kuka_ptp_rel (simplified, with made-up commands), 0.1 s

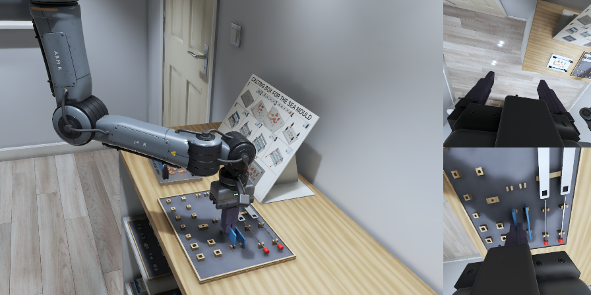R joints 1 2 36 87 -36 -89 -89, 379 -438 55, 0 0 -100, 100 0 0, 3. L joints 153 49 -142 106 -83 35 131, 440 374 555, 0 0 -100, 0 -100 0, 94. Torso joints 726. Base. Camera -6 -1152 665, 39 81 -44, 91 -40 8

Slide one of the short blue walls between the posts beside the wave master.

R: PTP_REL {A1 -0.44, A2 -2.08, A3 -0.11, A4 3.62, A5 0.42, A6 -2.44, A7 1.52}
R: GRIP(0.0)
